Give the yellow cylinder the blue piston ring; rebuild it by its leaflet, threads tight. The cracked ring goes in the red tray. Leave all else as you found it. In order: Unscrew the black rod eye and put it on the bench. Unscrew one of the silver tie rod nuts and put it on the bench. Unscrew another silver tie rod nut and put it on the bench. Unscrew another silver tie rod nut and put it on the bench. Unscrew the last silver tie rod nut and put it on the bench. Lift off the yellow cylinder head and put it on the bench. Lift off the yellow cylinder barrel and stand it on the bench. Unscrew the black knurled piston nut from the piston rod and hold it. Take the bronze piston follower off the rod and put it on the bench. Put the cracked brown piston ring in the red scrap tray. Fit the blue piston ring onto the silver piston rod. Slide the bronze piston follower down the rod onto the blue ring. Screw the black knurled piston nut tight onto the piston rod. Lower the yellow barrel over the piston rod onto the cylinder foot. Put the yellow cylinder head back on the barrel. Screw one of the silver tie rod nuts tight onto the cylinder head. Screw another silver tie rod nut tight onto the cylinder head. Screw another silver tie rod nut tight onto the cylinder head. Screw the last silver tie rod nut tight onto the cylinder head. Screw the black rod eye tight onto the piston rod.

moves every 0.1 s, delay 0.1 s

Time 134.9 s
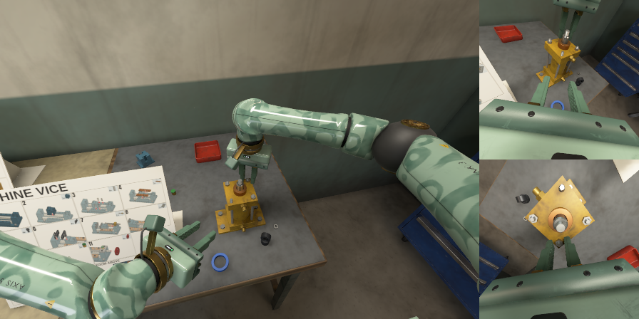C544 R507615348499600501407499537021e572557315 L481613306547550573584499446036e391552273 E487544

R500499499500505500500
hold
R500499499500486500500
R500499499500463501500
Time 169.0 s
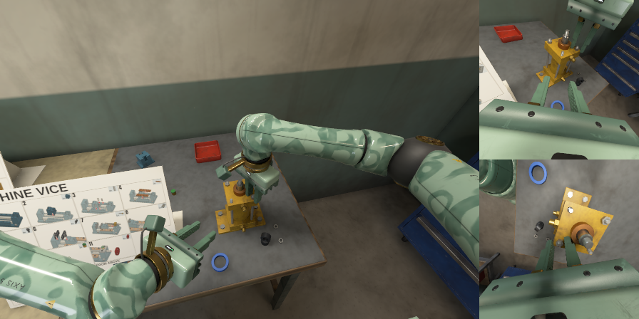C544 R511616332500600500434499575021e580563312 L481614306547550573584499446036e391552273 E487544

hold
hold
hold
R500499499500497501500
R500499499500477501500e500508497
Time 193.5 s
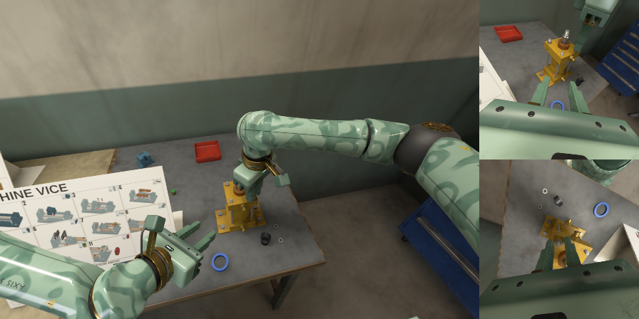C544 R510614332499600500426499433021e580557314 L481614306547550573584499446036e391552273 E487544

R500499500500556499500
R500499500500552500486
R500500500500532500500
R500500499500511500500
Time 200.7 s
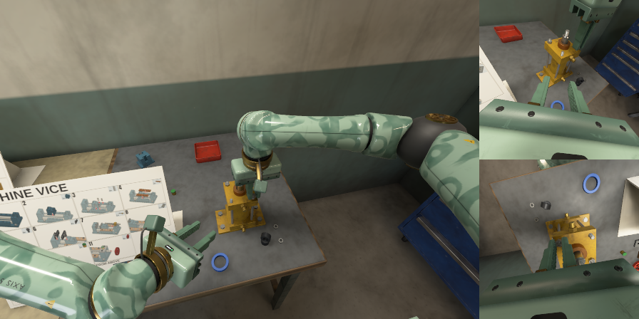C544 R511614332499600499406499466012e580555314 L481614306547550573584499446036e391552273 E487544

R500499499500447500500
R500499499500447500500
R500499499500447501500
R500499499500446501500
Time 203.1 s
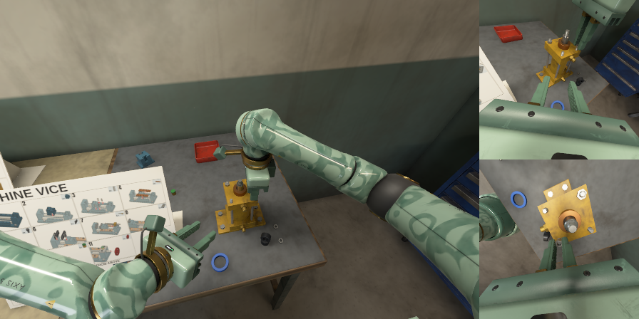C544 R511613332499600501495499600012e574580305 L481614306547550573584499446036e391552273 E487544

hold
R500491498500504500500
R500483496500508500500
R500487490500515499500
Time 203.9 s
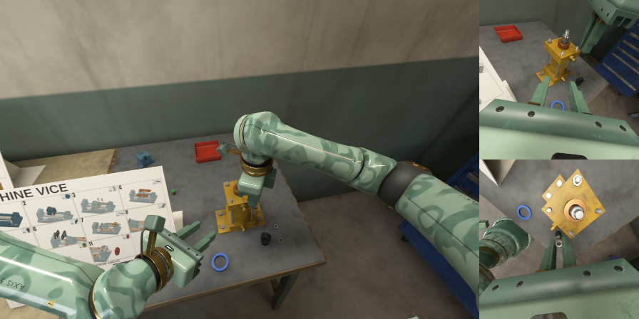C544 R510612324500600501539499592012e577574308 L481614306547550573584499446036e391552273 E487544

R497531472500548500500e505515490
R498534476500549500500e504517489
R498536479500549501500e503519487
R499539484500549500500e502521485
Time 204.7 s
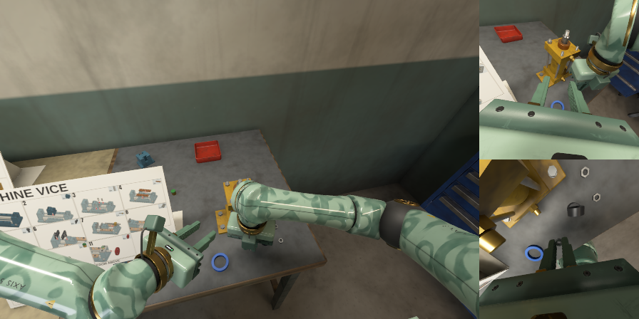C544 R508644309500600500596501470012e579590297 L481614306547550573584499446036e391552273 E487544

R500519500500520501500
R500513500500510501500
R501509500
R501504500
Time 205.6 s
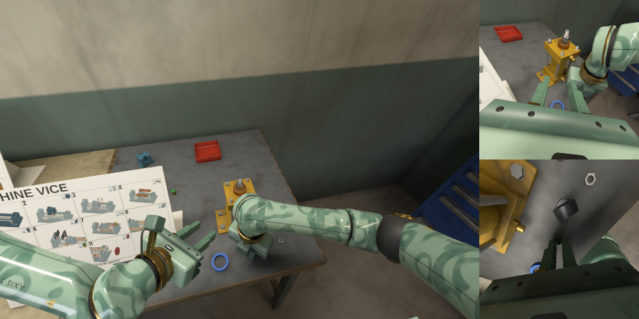C544 R508652309499600501584502446012e578595292 L481614306547550573584499446036e391552274 E487544

hold
hold
R501492500500502500500
R501479500500507500500
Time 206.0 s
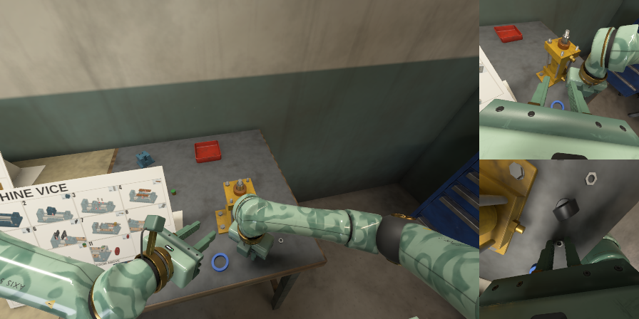C544 R508653309499600501584501446021e578595292 L481614306547550573584499446036e391552273 E487544

R500465500500515500500
R500454500500524500500
R500448499500530500500
R500447500499532500500
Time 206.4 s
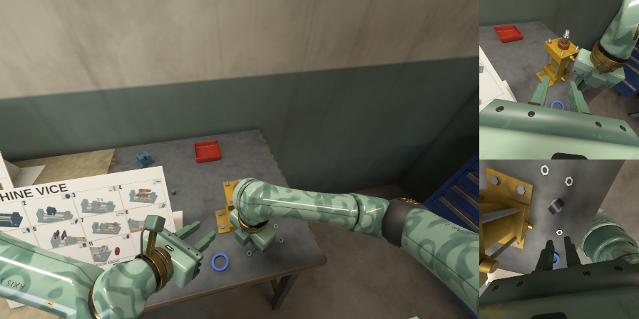C544 R508636309498600502566502425021e580589297 L481614306547550573584499446036e391552273 E487544

R500446500499533500500
R500446500499533499500
R498446503499533499500e496454523
R496446507499532500500e495453519
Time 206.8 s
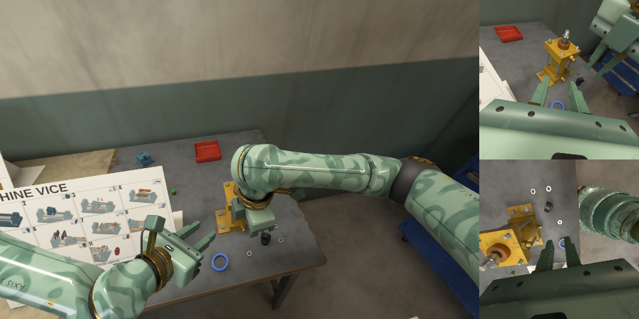C544 R508613309499600502521502402021e580572308 L481614306547550573584499446036e391552273 E487544

R495448511499531500500e494451516
R493449515498532500500e493449513
R491450518499533500500e491450510
R490451520499532500500e489453506
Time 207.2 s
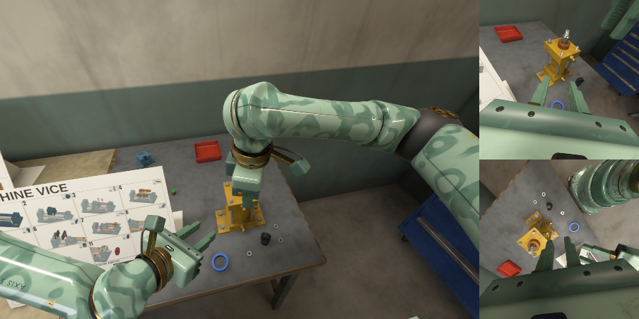C544 R506590315499600501472501404021e577551315 L481614306547550573584499446036e391552273 E487544

R490453522499531500500e489455502
R489454525500532500500e489456499
R488456527500532500500e484461498
R486459529500531500500
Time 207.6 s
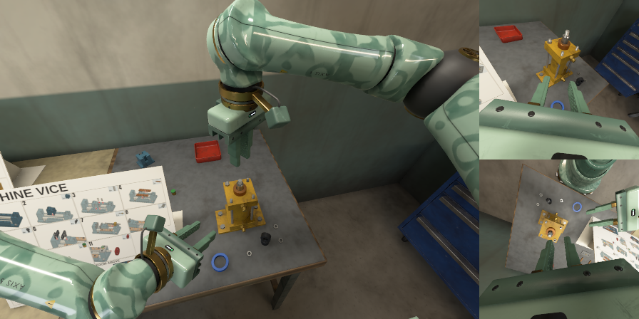C544 R501569325499600501429500429021e572530317 L481613306547550573584499446036e391552274 E487544

R486465530500529501500
R487473529501526501500
R489487525501521500500
R491500520501516500500
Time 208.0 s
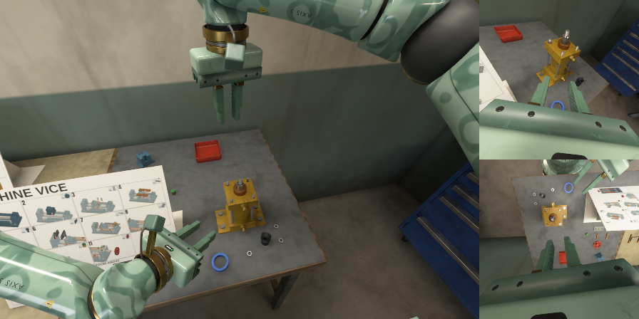C544 R494555339499600501405499469021e560515314 L481613306547550573584499446036e391552274 E487544

R494516514501516500500
R496532508500521500500
R498543504500525500500
R499549501501529500500
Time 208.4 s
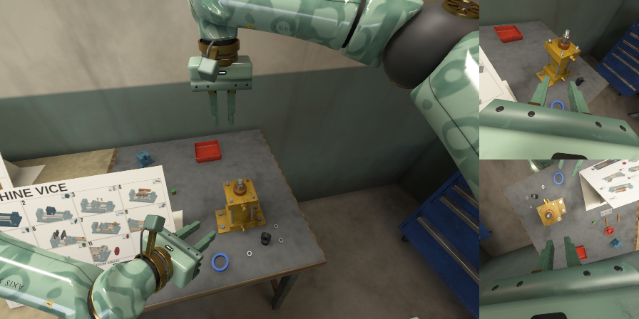C544 R492565344500600500400500495021e558518315 L481613305547550573584499446036e391552273 E487544

R500552500501531501500e506524505
R500551500500531501500e503526505
R500552499500532501500
R500552499500531500500
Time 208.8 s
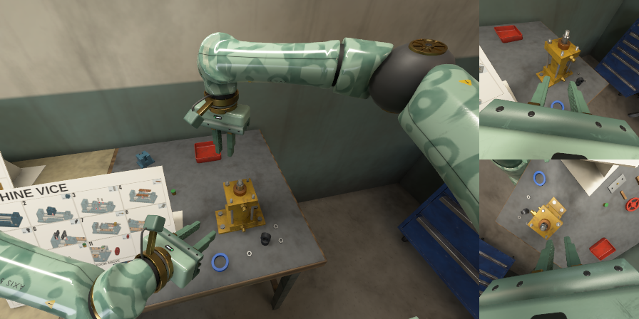C544 R492588344499600501409499542021e559528318 L481613306547550573584499446036e391552273 E487544

R500545500500527500500
R500535500501519501500
R501525499501512501500
R501518499500508500500
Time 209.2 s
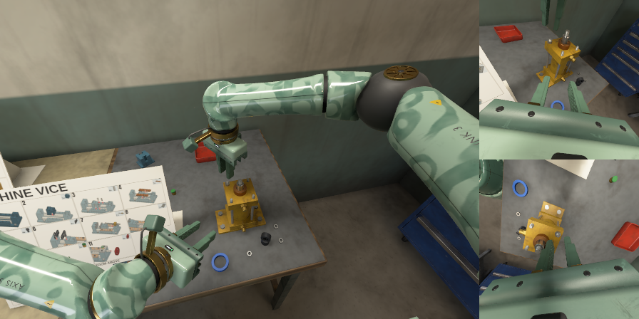C544 R492606344499600501430499571021e558536318 L481613306547550573584499446036e391552273 E487544

R500511500500505500500
R500504500
R500500499
hold
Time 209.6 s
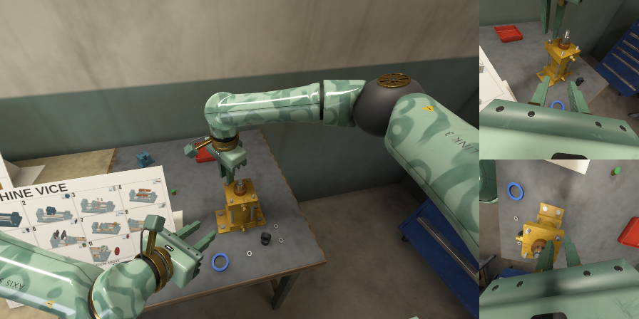C544 R492610344499600501435499576021e557539318 L481613306547550573584499446036e391552273 E487544

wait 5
R500499499
hold
hold
R501506499
R501512498499499500500
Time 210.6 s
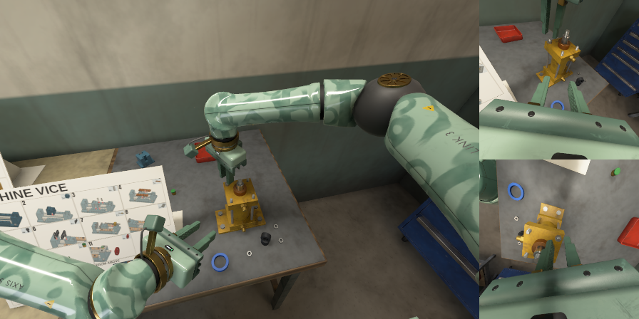C544 R492610344499600501435499576021e557539318 L481613306547550573584499446036e391552273 E487544

R501513498
R500509499
R500504500
R500501499500500500486
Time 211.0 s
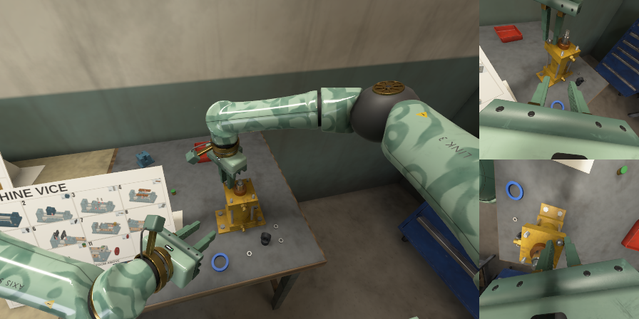C544 R492615344499600500434499575021e557542318 L481613306547550573584499446036e391552273 E487544

R500500499
hold
hold
hold
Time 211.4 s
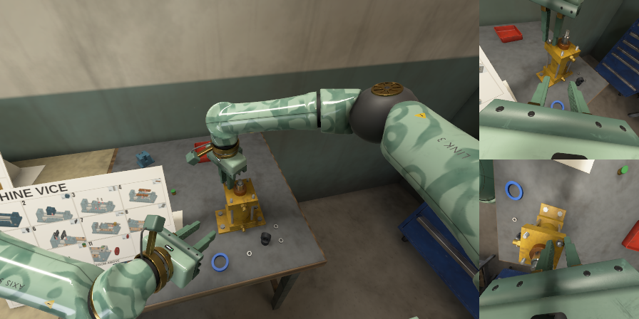C544 R492616344499600500434499575012e557542318 L481613306547550573584499446036e391552273 E487544

hold
R500499499500497500500
R500499499500477500500
R500500499500455500504
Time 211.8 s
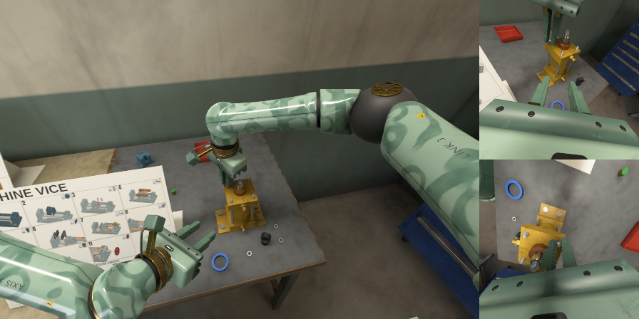C544 R492615344499600500423499564012e557543318 L481613306547550573584499446036e391552273 E487544

R501500499500446500500
R500500499500445500500
R500500499500444500500
R500500499500444500500
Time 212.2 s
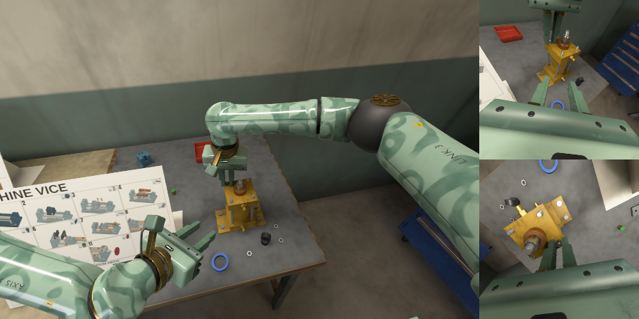C544 R492615344500600500400500496012e558547318 L481613306547550573584499446036e391552273 E487544

R500500499500444500500
R500500498499444500500
R500500498499445501500
R500500498499444501500
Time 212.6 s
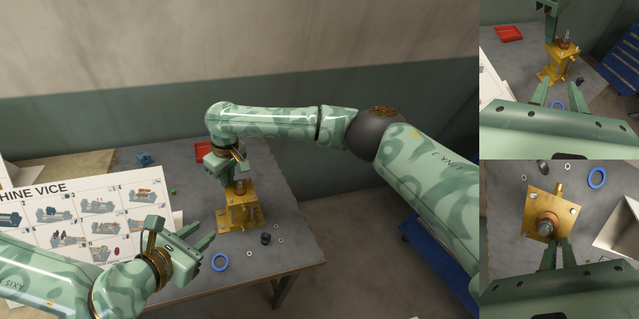C544 R492615344500600500438500422012e558552317 L481613305547550573584499446036e391552273 E487544

R500500498499444500500
R500500498499444500500
R500500497500444501500
R500500497500444501500
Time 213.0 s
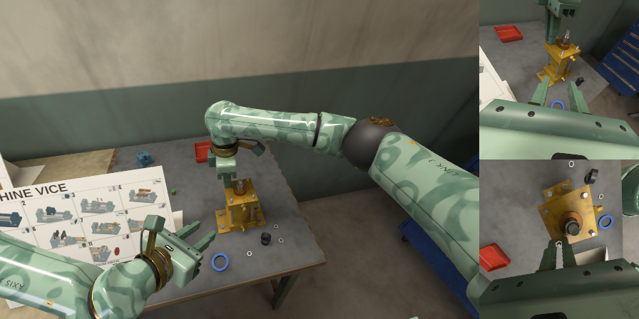C544 R492615344500600500519500402012e558556316 L481613305547550573584499446036e391552273 E487544

R500500497499445500500
R500500497499445500500
R500501497499445500500
R500501496499445500500
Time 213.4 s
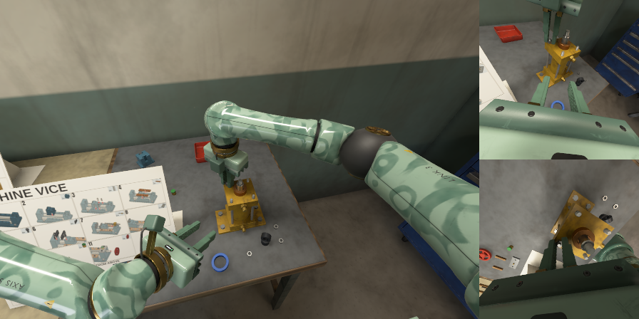C544 R492615344500600500587500450012e558561315 L481613305547550573584499446036e391552273 E487544

R500501496499444500500
R501501496499445500500
R501501496499445500500
R501501496499444500500
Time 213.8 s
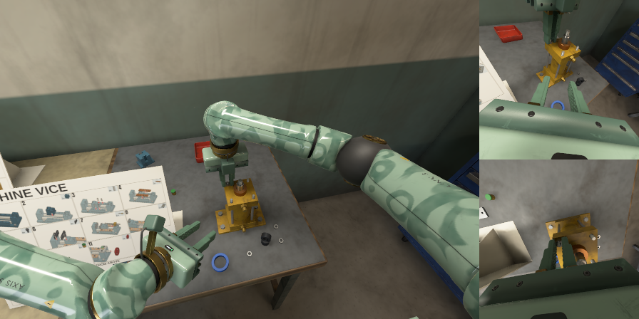C544 R492615344500600501594499533012e558564314 L481613305547550573584499446036e391552273 E487544

R501501496499445500500
R501501496499444500500
R501501496499444500500
R501501496498448500500
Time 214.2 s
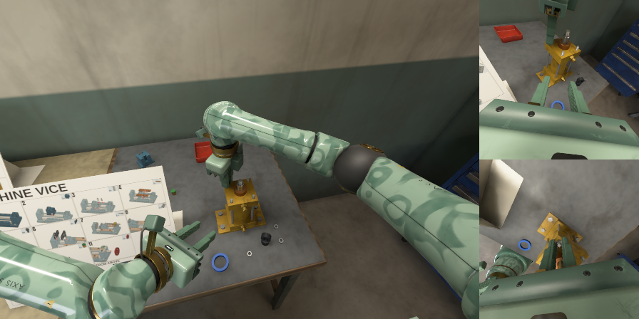C544 R492615344500600502537498593012e557568313 L481613305547550573584499446036e391552273 E487544

R502501496499468500500
R502501496499489500500
hold
hold
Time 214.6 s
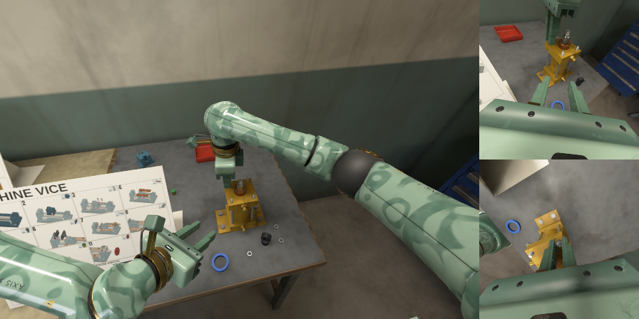C544 R492615344499600502498498600012e557570312 L481613305547550573584499446036e391552273 E487544

R501501496499501499510
R501501496499501499509
hold
R501500500
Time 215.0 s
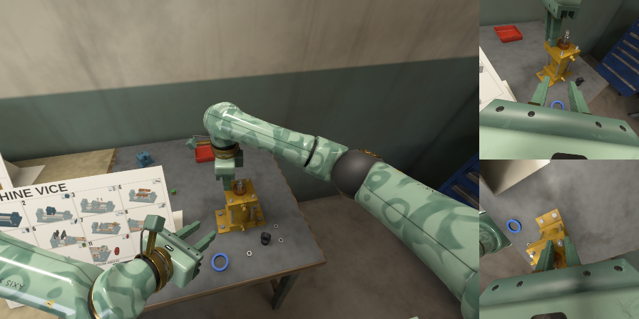C544 R492615344500600501499499600021e556570312 L481613306547550573584499446036e391552274 E487544

R500500500499504500500
R500499500500524500500
R500499500500546499500
R500499500500555499500
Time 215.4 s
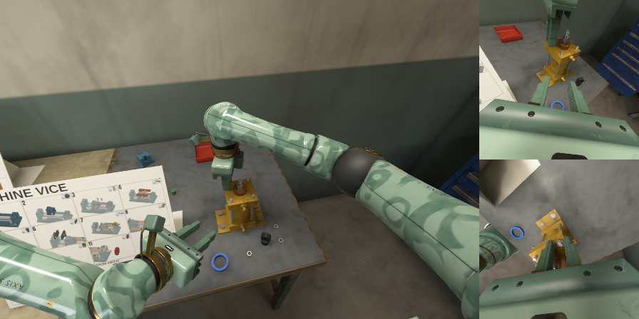C544 R492615344500600500525500597021e556570312 L481613306547550573584499446036e391552273 E487544

R500500500501556500500
R501499500501556500500
R501499499500556499500
R500499499500557499500
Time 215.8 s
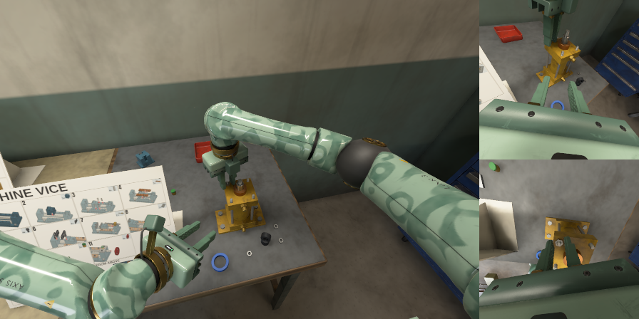C544 R492615344500600501590500544021e558566314 L481613306547550573584499446036e391552273 E487544

R499499500500556500500
R500499500500555500500
R501499500500556499500
R500499500500556499500
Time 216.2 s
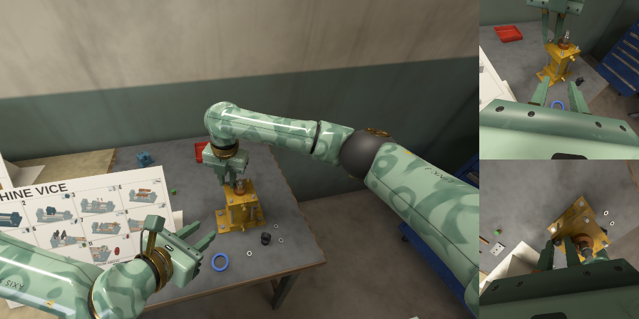C544 R492615344500600500591500459021e558561315 L481613306547550573584499446036e391552273 E487544

R500499500500556500500
R500499500500557500500
R500499499500557499500
R500499499500557499500
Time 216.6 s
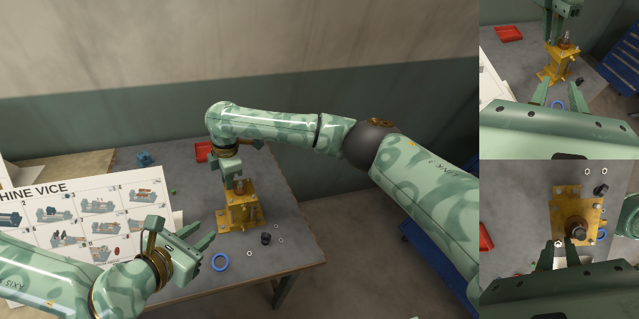C544 R492615344500600499517499401021e558556317 L481613306547550573584499446036e391552273 E487544

R500499500500557500500
R500500500500556500500
R500499500500556500500
R500499500500556500500
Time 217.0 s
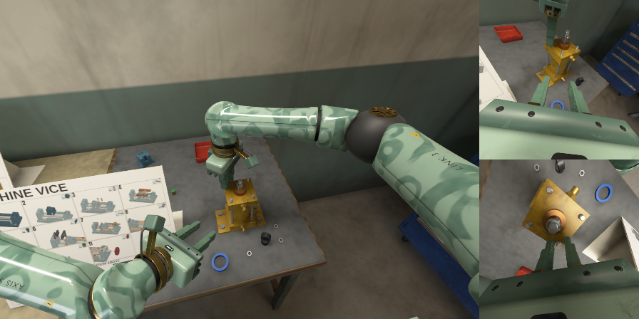C544 R492615344500600499444499417021e558552317 L481613306547550573584499446036e391552273 E487544

R500499500500556500500
R500499499500556500500
R500499500500556499500
R500499500500557499500
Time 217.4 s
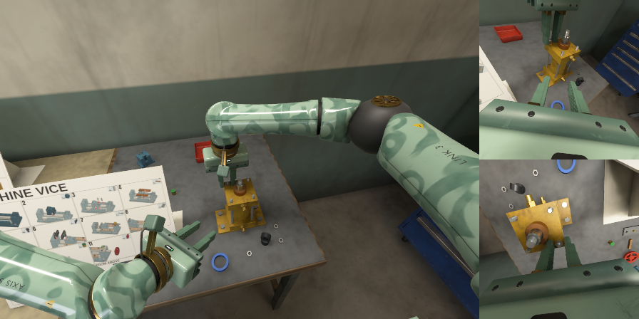C544 R492615344500600500400500500021e558546318 L481613306547550573584499446036e391552273 E487544

R500499500500553500486
R500499499501532500500
hold
R500500499500501500500
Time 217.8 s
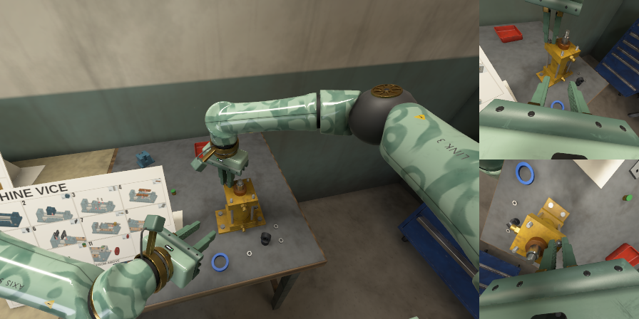C544 R492615344500600501413500549012e557543318 L481613306547550573584499446036e391552273 E487544

R500500499500496500500
R500500499500475500504
R500500499499454500500
R501500499499445500500
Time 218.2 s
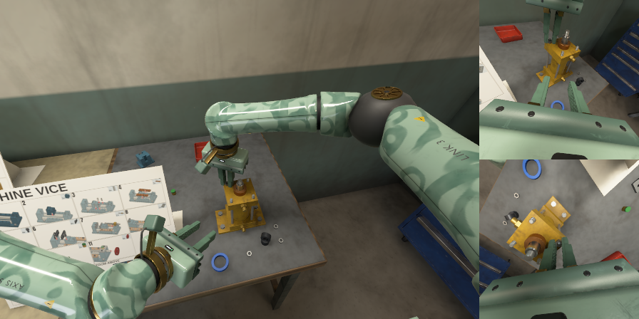C544 R492615344500600501403500524012e557544318 L481613306547550573584499446036e391552273 E487544

R500500499499444501500
R500500499500443501500
R500500499500444500500
R500500498499444500500
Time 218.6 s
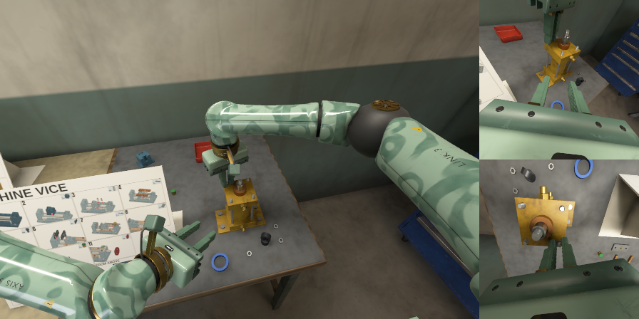C544 R492615344499600500419500441012e558549318 L481613306547550573584499446036e391552273 E487544

R500500498499444500500
R500500498500443501500
R500500498499444501500
R500500498499444500500
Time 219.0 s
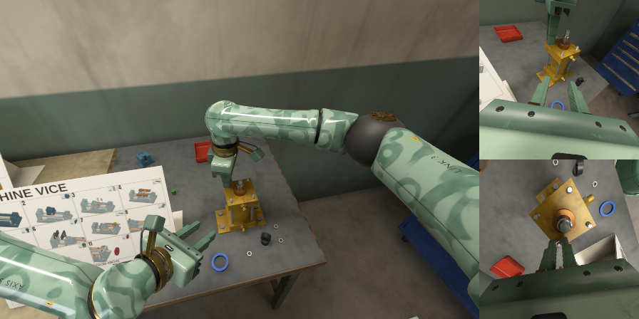C544 R492615344500600500492500400012e559554317 L481613305547550573584499446036e391552273 E487544

R500501497500444500500
R500501497500443500500
R500501497499444500500
R500501497499443500500
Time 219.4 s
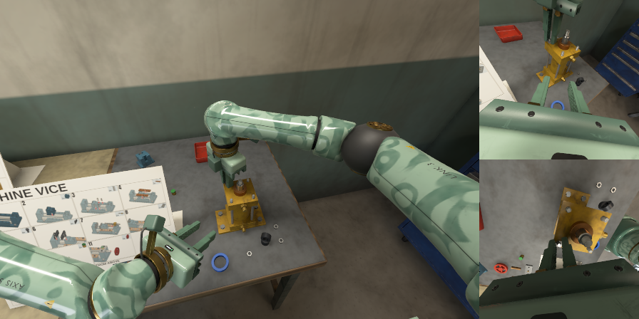C544 R492615344500600501571500430012e558558316 L481613305547550573584499446036e391552273 E487544

R500501496499444500500
R500501496499443500500
R501501496499443500500
R501501496499444500500
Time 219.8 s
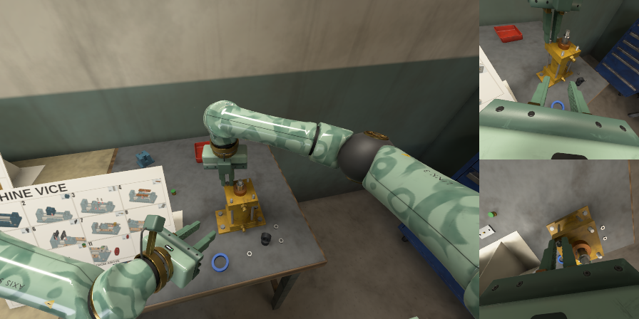C544 R492615344500600501599499510012e558563315 L481613305547550573584499446036e391552273 E487544

R501501496499444500500
R501501496498443500500
R501501496498443500500
R501501496499444500500
